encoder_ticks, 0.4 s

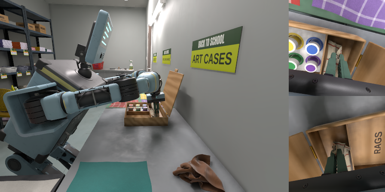R joints 137 -10 -95 62 99 -83 -24, 551 138 73, 12 9 -99, -99 -10 -13, 4. L joints 129 64 -83 105 92 -94 -43, 528 354 72, 12 -4 -99, 99 10 11, 7. Torso joints 273. Base. Camera 495 -791 398, -3 97 -23, 100 3 2
3611,1931,972,2752,3171,1108,1775,4,3516,2779,1109,3243,3090,983,1556,7,273,0,0,2048

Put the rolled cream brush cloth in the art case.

3578,1924,990,2729,3124,1105,1762,0,3502,2770,1101,3229,3069,1009,1547,7,273,0,0,2048
